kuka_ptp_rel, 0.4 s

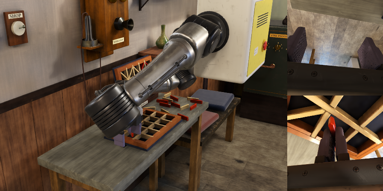R joints 40 1 -77 86 39 -95 121, 380 105 51, 0 0 -100, -70 -71 0, 7. L joints 20 72 -58 140 51 -82 66, 260 300 139, 0 -1 -100, 1 -100 1, 94. Torso joints 346. Camera -315 1119 668, 49 -80 -35, -85 -53 -1

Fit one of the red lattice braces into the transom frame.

R: PTP_REL {A1 -0.84, A2 -0.14, A3 -0.66, A4 -1.65, A5 -1.28, A6 1.81, A7 -0.50}
R: GRIP(0.0)
